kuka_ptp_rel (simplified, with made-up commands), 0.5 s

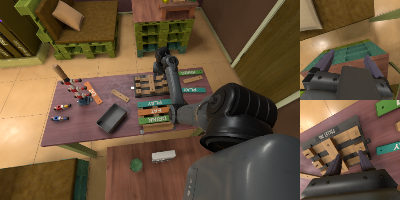R joints 14 13 64 85 -30 -104 -138, 316 -653 87, 1 -1 -100, -97 -22 0, 52. L joints 32 0 0 68 3 -100 -2, 609 251 111, 0 0 -100, 0 -100 0, 94. Torso joints 473. Base. Head -71 60. Camera 182 -62 829, 16 -47 -87, -94 -33 0

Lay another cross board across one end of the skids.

R: PTP_REL {A1 -5.18, A2 5.04, A3 12.89, A4 -2.21, A5 8.25, A6 1.02, A7 9.47}
